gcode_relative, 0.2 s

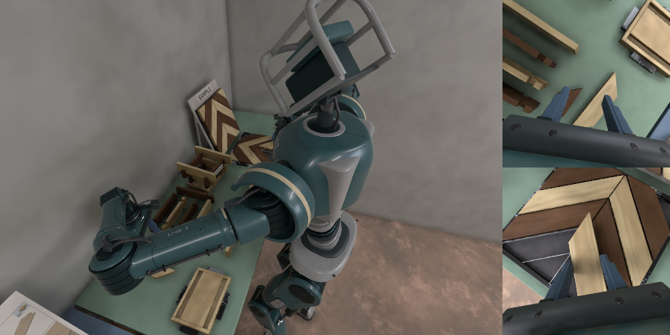R 418 -500 55, 32 40 -86, 87 -48 10, 47. L 443 314 107, -25 -17 -95, -59 81 1, 55. Base. Camera -122 536 837, 43 -63 -64, -83 -55 -2

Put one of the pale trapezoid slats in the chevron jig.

T1 G91 G1 X0.0 Y0.0 Z0.0 A0.0 B0.0 C0.0 S38.9
T2 G91 G1 X4.9 Y27.6 Z-9.0 A-1.1 B0.5 C-7.8 S55.4
